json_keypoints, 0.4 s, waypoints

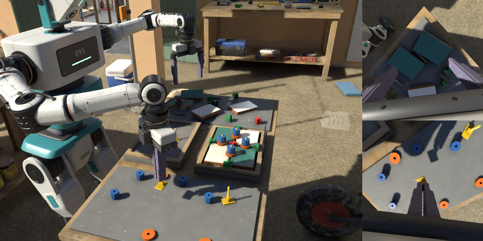R 590 -237 104, -1 -1 -100, 84 -54 0, 4. L 376 411 126, 0 0 -100, 50 87 0, 128. Camera 969 -827 659, -40 78 -48, 90 44 -4
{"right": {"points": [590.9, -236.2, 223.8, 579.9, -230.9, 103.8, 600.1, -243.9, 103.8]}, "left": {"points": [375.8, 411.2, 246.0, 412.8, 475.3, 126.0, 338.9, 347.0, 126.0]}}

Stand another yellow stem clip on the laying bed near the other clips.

{"right": {"points": [521.8, -118.0, 261.4, 507.2, -118.3, 141.9, 524.8, -127.9, 141.4]}, "left": {"points": [375.5, 411.1, 246.2, 412.5, 475.1, 126.2, 338.6, 346.9, 126.3]}}
